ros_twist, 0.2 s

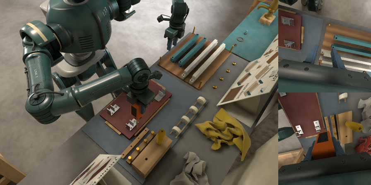R 467 -114 253, 1 0 -100, 100 1 1, 42. L 324 314 195, 0 -2 -100, -1 100 -2, 40. Base. Camera 754 -457 963, -37 45 -81, 75 66 2

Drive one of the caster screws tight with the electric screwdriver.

right_twist: {linear: {x: -0.151, y: 0.096, z: -0.051}, angular: {x: 0.00, y: 0.00, z: 0.00}}
right_gripper: {position: 0.030}
left_twist: {linear: {x: 0.000, y: 0.000, z: 0.000}, angular: {x: 0.00, y: 0.00, z: 0.00}}
left_gripper: {position: 0.040}
cmd_vel: {linear: {x: 0.000, y: 0.000}, angular: {z: 0.00}}
